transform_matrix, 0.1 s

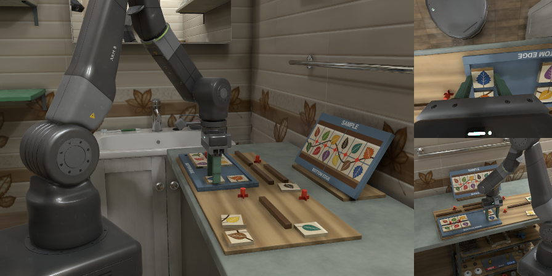R 457 -9 888, 0 0 -100, 45 89 0, 50. Base. Camera -188 -773 1215, 62 76 -22, 77 -63 -1
matrix: -0.891 0.454 0.002 0.457 0.454 0.891 -0.003 -0.009 -0.003 -0.002 -1.000 0.888; gripper: 0.050
base: 0.000 0.000 0.000

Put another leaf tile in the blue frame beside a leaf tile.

matrix: -0.891 0.454 0.003 0.457 0.454 0.891 -0.003 -0.010 -0.004 -0.001 -1.000 0.886; gripper: 0.049
